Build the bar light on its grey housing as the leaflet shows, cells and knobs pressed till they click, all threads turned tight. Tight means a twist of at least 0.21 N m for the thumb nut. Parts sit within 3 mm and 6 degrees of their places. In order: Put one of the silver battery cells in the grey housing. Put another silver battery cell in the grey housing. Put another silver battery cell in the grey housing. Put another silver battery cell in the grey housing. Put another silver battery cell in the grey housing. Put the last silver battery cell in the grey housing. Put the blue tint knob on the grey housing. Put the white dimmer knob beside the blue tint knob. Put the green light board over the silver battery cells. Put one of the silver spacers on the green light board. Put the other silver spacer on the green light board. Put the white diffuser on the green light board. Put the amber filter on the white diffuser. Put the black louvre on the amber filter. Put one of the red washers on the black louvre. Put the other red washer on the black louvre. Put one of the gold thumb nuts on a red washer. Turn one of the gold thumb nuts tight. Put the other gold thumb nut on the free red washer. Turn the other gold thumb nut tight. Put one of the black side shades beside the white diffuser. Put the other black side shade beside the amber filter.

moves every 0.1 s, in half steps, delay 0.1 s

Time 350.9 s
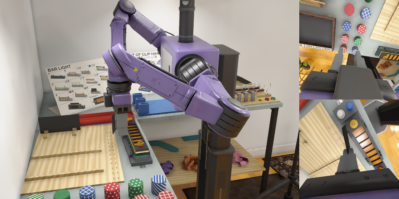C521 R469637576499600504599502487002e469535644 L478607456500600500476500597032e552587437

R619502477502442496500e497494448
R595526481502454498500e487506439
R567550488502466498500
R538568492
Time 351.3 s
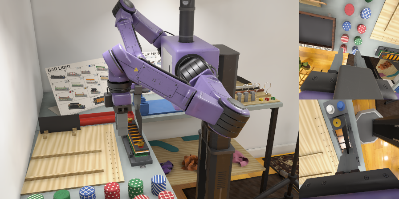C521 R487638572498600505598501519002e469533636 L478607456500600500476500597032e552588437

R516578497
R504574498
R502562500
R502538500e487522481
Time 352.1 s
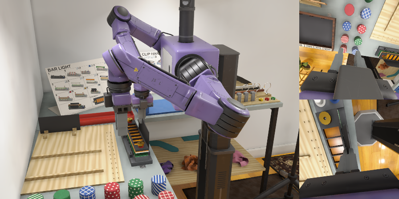C521 R491654572499600505597500524002e464541623 L478607456500600500476500597032e552588437

hold
R500504500
R500508502498500500500
R500508502
R498506500
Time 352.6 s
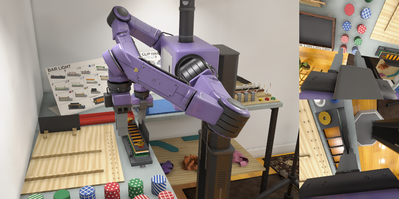C521 R490655572499600505597500524002e463541623 L478607456500600500476500597032e552588437

R496502500
R494500498
R494500498
hold
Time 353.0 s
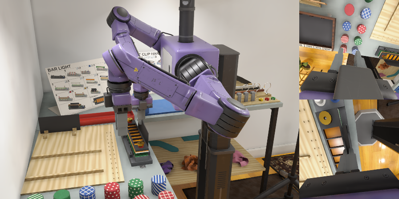C521 R490655571499600504597500524002e463542623 L478607456500600500476500597032e552588437

R498502500
hold
R504502502
R506502502
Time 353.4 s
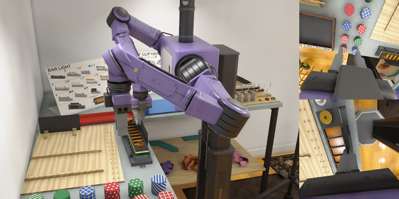C521 R489655571499600504597500524002e463542623 L478607456500600500476500597032e552588437

R506502502
hold
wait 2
R502504498
R504508496502502500500
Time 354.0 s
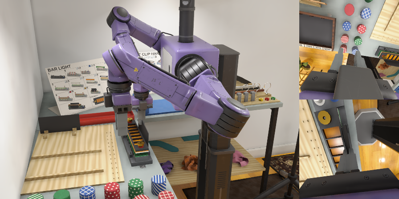C521 R490655571499600504597500524002e463542623 L478607456500600500476500597032e552588437

R504512494
R502510494
R500508496500498500500
R498504498
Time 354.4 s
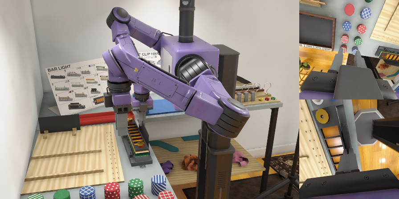C521 R491657571499600505597500523002e463543620 L478607456500600500476500597032e552588437

R496502500500496500500
R496502500498496500500
R494504500498494500500
hold
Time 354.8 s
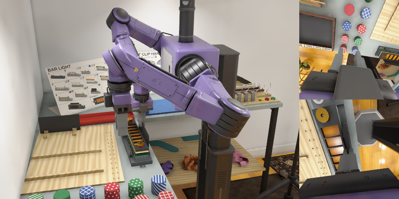C521 R490657570499600505597500524002e463543620 L478607456500600500476500597032e552588437

R498502498
hold
R500502500498500502500
R502502502498502500500
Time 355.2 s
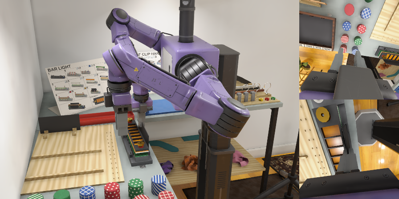C521 R490658570499600505597500525002e462543620 L478607456500600500476500597032e552588437

hold
hold
hold
R500506504496500500500
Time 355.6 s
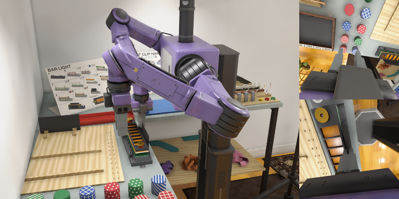C521 R490658571499600504597500524002e462543620 L478607456500600500476500597032e552588437

R500512506492500500500
R500514506492500498500
R500512506494500498500
hold
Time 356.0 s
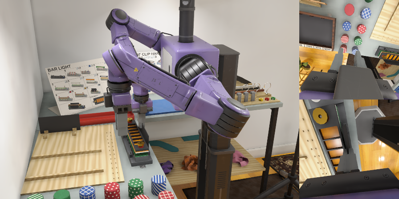C521 R490660571500600500597500524002e462544622 L478607456500600500476500597032e552588437

hold
hold
hold
R500500500500500500510
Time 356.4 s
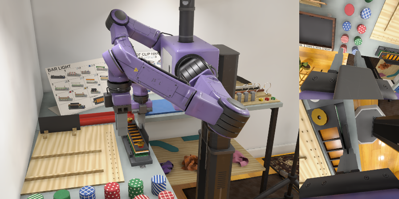C521 R490661572500600500597500524002e461545622 L478607456500600500476500597032e552588437

R500500500500500500506
hold
hold
hold
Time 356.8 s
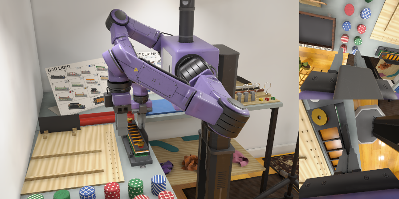C521 R490661572500600500597500524006e461545622 L478607456500600500476500597032e552588437

hold
R500492500
R500478500
R500460500
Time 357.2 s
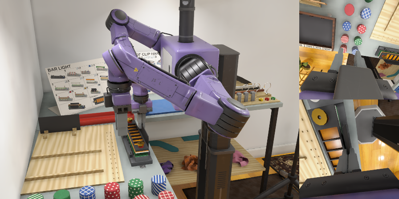C521 R490660572500600500597500524006e461545622 L478607456500600500476500597032e552588437

R500442502e516470539
R494436504500504500500e517468551
R479436509500510500500e517472559
R453450517500522500500e516480565
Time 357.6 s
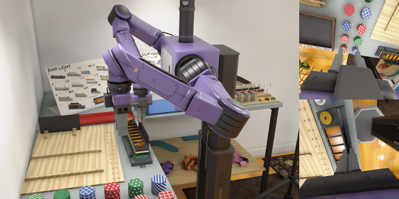C521 R490651572500600500597500523006e464540628 L478607456500600500476500597032e552588437

R422468526500536500500e512490573
R396488534500550500500e508502573
R378500541500558500500
R371508545500562500500
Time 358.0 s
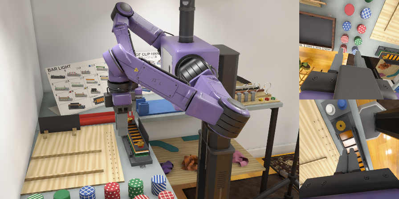C521 R477646576500600499600500502006e466538639 L478607456500600500476500597032e552588437

R369510547500564500500
R369512545500564500500e496520536
R367512545502564500500e492522530
R367512545502564500500e489524519
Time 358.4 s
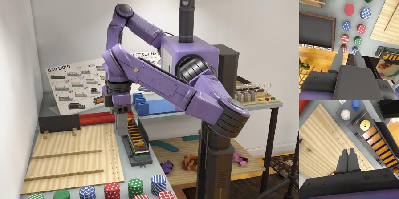C521 R455647583500600499594499466006e466540648 L478607456500600500476500597032e552588437

R367512547502562500500e489524511
R367512545500562502500e488524503
R369512545500562502500e484528497
R369510545500564502500e480530491
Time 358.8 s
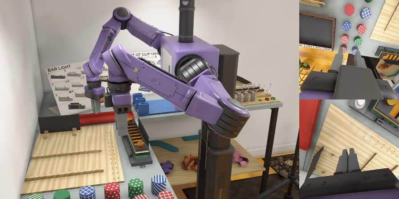C521 R433649591501600499576499435006e464544651 L478607456500600500476500597032e552588437

R369510545502564500500e477534485
R369512545502564500500e473540476
R369512543500562502500e472544470
R380510539500556502500e474546469
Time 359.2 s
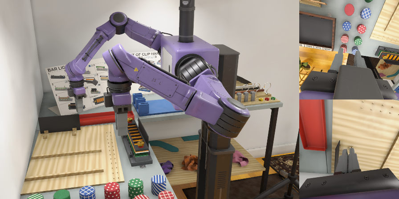C521 R408651599501600500542499409006e460552648 L478607456500600500476500597032e552588437

R398508532500548502500e478544471
R429506522500536502500
R461502512
R484500503
